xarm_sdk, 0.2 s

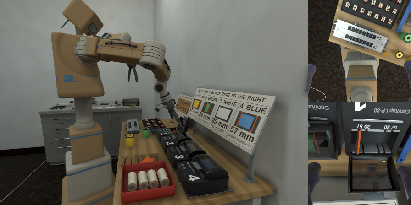R 453 -379 121, 43 -9 -90, 35 93 8, 118, tips 0 -68 149, 0 67 149. L 347 -4 363, 0 0 -100, 0 -100 0, 126, tips 0 75 146, 0 -74 147. Base. Camera -91 -974 367, 54 83 -16, 84 -55 -1
right.set_servo_cartesian([453.2, -379.4, 121.3, 175.0, 25.4, 157.1])
right.set_gripper_position(798)
right.move_thumb(0.0, -67.7, 148.7)
right.move_index(0.0, 67.3, 149.1)
left.set_servo_cartesian([347.0, -4.1, 363.3, -179.9, 0.1, 0.0])
left.set_gripper_position(850)
left.move_thumb(0.0, 74.6, 146.0)
left.move_index(0.0, -74.0, 146.6)
base.move(0.0, 0.0, 0.0)

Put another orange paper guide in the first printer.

right.set_gripper_position(850)
right.move_thumb(0.0, -76.3, 145.8)
right.move_index(0.0, 74.2, 146.5)
left.set_servo_cartesian([346.9, -4.0, 363.3, -179.9, 0.1, 0.0])
base.move(0.1, 0.2, 0.0)
